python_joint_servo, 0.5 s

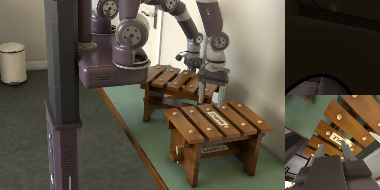R joints 23 -2 56 103 0 23 -69, 321 -299 253, 0 0 -100, 72 -70 0, 56. L joints 12 71 24 46 0 38 -12, 552 292 71, 1 0 -100, 0 -100 0, 14. Torso joints 843. Base. Camera -352 -1385 842, 33 85 -42, 94 -34 5
right.servo_j([0.402, -0.042, 0.972, 1.804, -0.001, 0.402, -1.198])
right.gripper.move(0.056)
left.servo_j([0.207, 1.246, 0.423, 0.807, -0.002, 0.655, -0.207])
left.gripper.move(0.014)
torso.move(0.843)
base.move(0.000, 0.000, 0.000)

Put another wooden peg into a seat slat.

right.servo_j([0.403, -0.043, 0.972, 1.805, 0.000, 0.401, -1.200])
left.servo_j([0.197, 1.201, 0.429, 0.837, -0.005, 0.680, -0.194])
left.gripper.move(0.000)
